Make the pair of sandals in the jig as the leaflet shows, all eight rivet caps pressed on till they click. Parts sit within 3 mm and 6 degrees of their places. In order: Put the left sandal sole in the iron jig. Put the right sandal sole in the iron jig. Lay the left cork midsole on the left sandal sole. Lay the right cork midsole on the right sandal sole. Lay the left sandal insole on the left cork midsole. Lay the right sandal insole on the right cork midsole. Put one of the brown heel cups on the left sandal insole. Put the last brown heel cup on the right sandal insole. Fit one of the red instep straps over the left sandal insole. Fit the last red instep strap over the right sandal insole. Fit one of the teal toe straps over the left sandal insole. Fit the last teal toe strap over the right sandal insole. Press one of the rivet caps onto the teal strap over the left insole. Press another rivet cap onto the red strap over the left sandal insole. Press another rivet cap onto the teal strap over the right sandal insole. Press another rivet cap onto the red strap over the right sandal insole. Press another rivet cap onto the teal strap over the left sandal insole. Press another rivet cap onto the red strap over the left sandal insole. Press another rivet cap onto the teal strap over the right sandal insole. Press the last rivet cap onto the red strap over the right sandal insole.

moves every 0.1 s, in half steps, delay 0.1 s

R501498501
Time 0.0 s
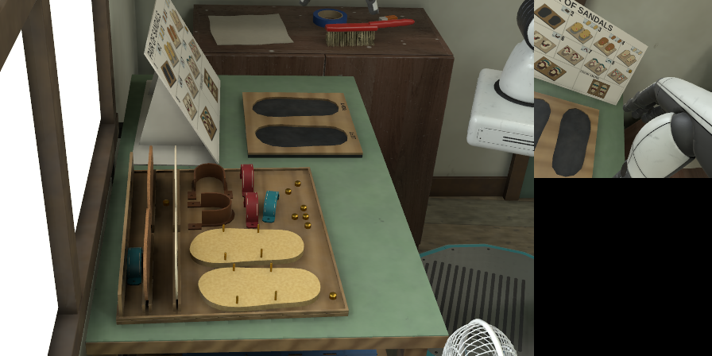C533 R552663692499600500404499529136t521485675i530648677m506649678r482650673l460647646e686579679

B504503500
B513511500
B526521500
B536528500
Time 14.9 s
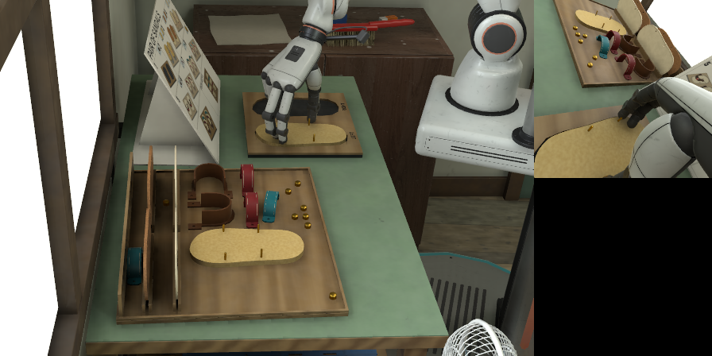C533 R528723650503600497435500424099t520504677i534628678m509622677r485560583l469558576e612582671

Rt500497500i500503500m500505500
hold
Rm500504500
Rt500501500m500503501
Rt501499500i500502500m500507501r500499502l500499501
R501498501t501496500i500506500m500514501r500500504l501498504
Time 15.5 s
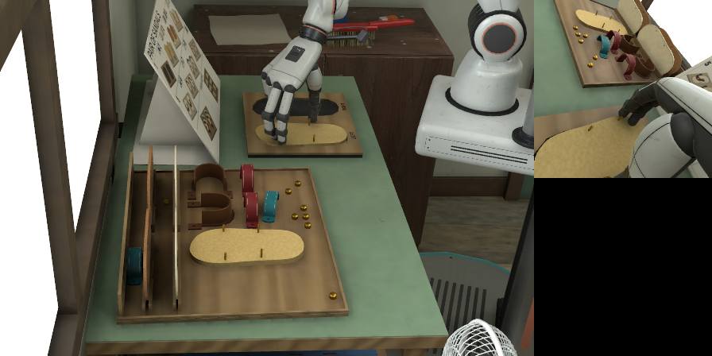C533 R528723650503600497435500424106t520502677i534631678m509627678r486559583l469558576e612582671

R500492500t501498500i500503500m500512500r500501505l501498506
R500476500t501495500i500505500m500513500r500500505l501499506
R498458493i500502500m500503500l501500502
R492448465m500498500r500500503l501500503
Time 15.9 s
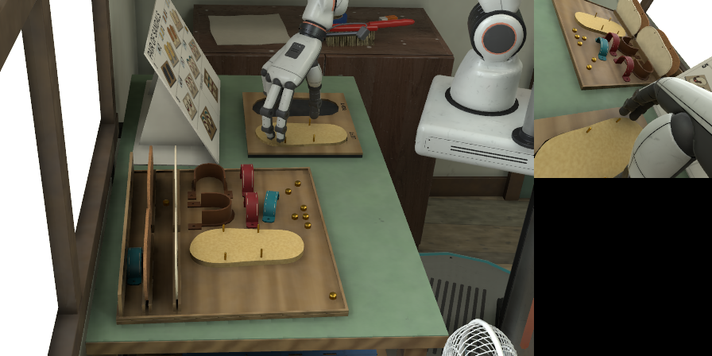C533 R528719650503600497435500424121t521497677i534637678m509642678r486559589l469555582e614582671

R484450435t500499500m500495500r500500502
R478460410501500501500r500499502
R473470395503500503500
R472482388502500504500r500499501
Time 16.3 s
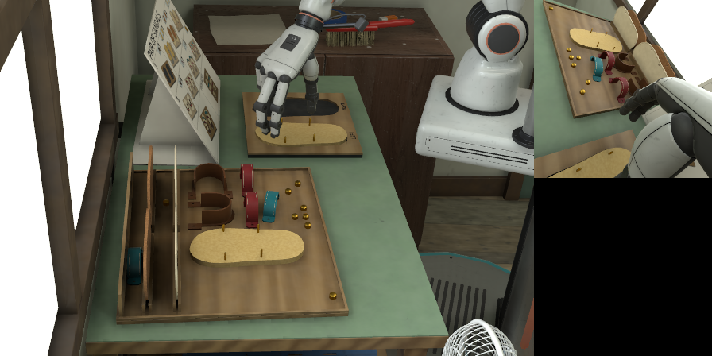C533 R524710634503600499434501425121t521495677i534637679m509638678r486559592l470555585e619580667

R470488383500500506500r500499502
R472490385500498506500
R472492385500498506500r500499501
R472492385500500506500
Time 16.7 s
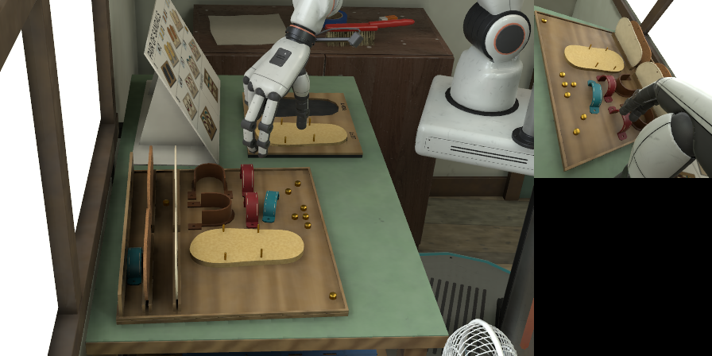C533 R517707609501600501435502424121t521495677i534637679m509638678r486557594l470555585e615581661

R472492385502500507500
R470490383
R470490383499498507500
R470492383499498507500
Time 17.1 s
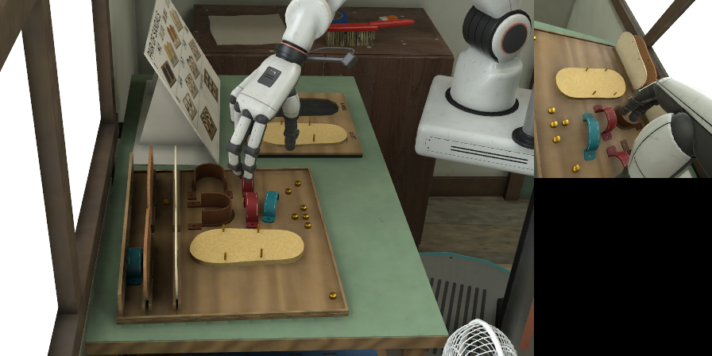C533 R510706584498600504435502424121t521495677i534637679m509638678r486557594l470555585e607585652

R472494385502500507500
R472498385500500506500
R472504388499498507500
R473516395
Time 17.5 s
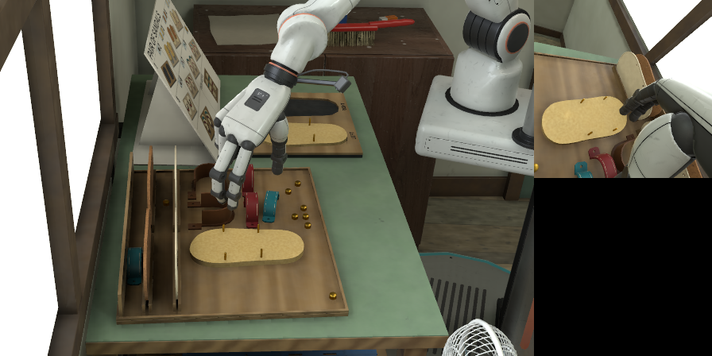C533 R504705559495600506435501424121t521495677i534637679m509638678r486557594l470555585e599592640

R477528409499500504500
R484540444
R495540476
R498526496
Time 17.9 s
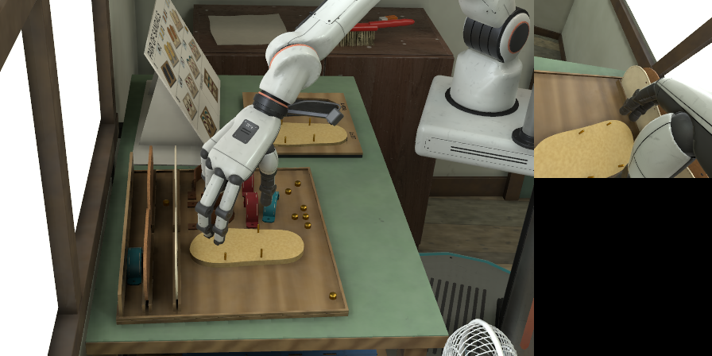C533 R499713542494600506436501423121t521495677i534637679m509638678r486557594l470555585e591603627

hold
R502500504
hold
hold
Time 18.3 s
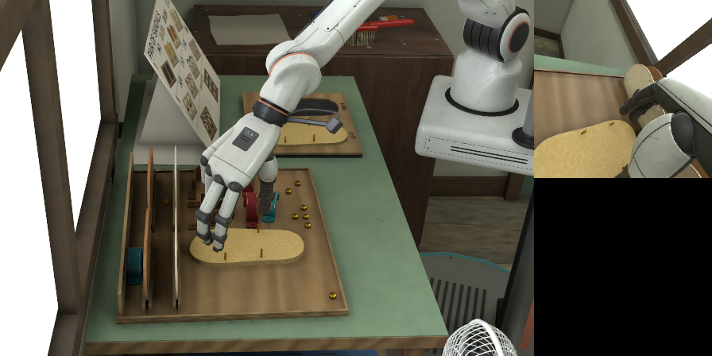C533 R499714542493600505436499423121t521495677i534637679m509638678r486557594l470555585e591603627

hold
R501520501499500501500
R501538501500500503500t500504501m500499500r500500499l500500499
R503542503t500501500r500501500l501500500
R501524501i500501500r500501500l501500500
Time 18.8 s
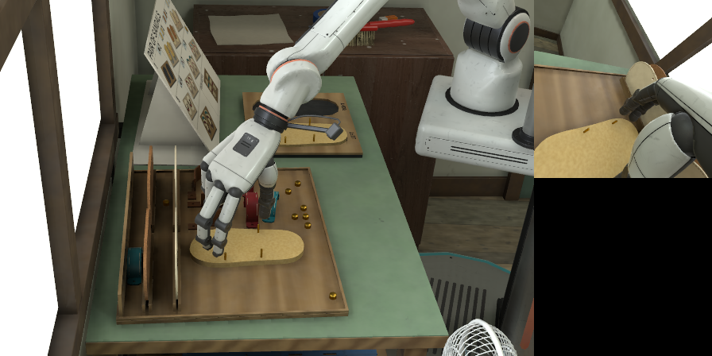C533 R499719542492600505436499423120t521496677i534637679m509638678r486557594l470555585e590605626

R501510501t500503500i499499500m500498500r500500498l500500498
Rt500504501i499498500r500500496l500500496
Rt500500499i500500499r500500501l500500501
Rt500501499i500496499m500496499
